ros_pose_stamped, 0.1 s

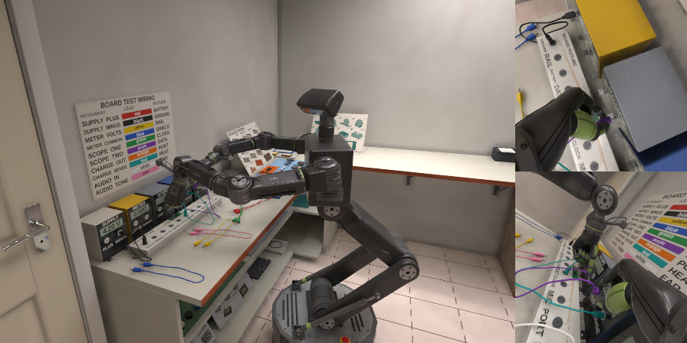R 614 -50 128, 31 37 -87, 53 69 49, 1, tips 14 35 124, 16 57 126, 7 45 64, -10 43 57, -22 41 52. L 682 70 82, 18 -65 -74, -29 -75 60, 1, tips 15 -36 125, 16 -58 126, 6 -45 63, -10 -43 56, -22 -41 51. Base. Camera 203 1344 665, 8 -94 -32, -100 -7 -2
right_pose: {position: {x: 0.6142, y: -0.0496, z: 0.1280}, orientation: {x: 0.313, y: 0.916, z: 0.234, w: 0.091}}
right_gripper: {position: 0.0013}
right_thumb: {thumb_x: 0.0145, thumb_y: 0.0346, thumb_z: 0.1243}
right_index: {index_x: 0.0159, index_y: 0.0572, index_z: 0.1257}
right_middle: {middle_x: 0.0066, middle_y: 0.0447, middle_z: 0.0639}
right_ring: {ring_x: -0.0098, ring_y: 0.0425, ring_z: 0.0571}
right_little: {little_x: -0.0218, little_y: 0.0411, little_z: 0.0518}
left_pose: {position: {x: 0.6825, y: 0.0700, z: 0.0819}, orientation: {x: 0.925, y: -0.106, z: 0.136, w: 0.337}}
left_gripper: {position: 0.0007}
left_thumb: {thumb_x: 0.0152, thumb_y: -0.0357, thumb_z: 0.1248}
left_index: {index_x: 0.0162, index_y: -0.0578, index_z: 0.1263}
left_middle: {middle_x: 0.0061, middle_y: -0.0451, middle_z: 0.0627}
left_ring: {ring_x: -0.0101, ring_y: -0.0428, ring_z: 0.0563}
left_little: {little_x: -0.0216, little_y: -0.0413, little_z: 0.0506}
base: {forward: 0.0000, left: 0.0000, turn_left: 0.000}

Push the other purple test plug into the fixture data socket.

right_gripper: {position: 0.0005}
right_thumb: {thumb_x: 0.0160, thumb_y: 0.0426, thumb_z: 0.1222}
right_index: {index_x: 0.0171, index_y: 0.0489, index_z: 0.1228}
right_middle: {middle_x: 0.0066, middle_y: 0.0446, middle_z: 0.0635}
right_ring: {ring_x: -0.0098, ring_y: 0.0426, ring_z: 0.0571}
right_little: {little_x: -0.0216, little_y: 0.0415, little_z: 0.0512}
left_pose: {position: {x: 0.6855, y: 0.0684, z: 0.0816}, orientation: {x: 0.925, y: -0.106, z: 0.137, w: 0.337}}
left_gripper: {position: 0.0000}
left_thumb: {thumb_x: 0.0158, thumb_y: -0.0463, thumb_z: 0.1218}
left_index: {index_x: 0.0178, index_y: -0.0466, index_z: 0.1228}
left_middle: {middle_x: 0.0060, middle_y: -0.0451, middle_z: 0.0627}
left_ring: {ring_x: -0.0102, ring_y: -0.0429, ring_z: 0.0562}
left_little: {little_x: -0.0212, little_y: -0.0414, little_z: 0.0504}
base: {forward: -0.0001, left: 0.0000, turn_left: 0.000}
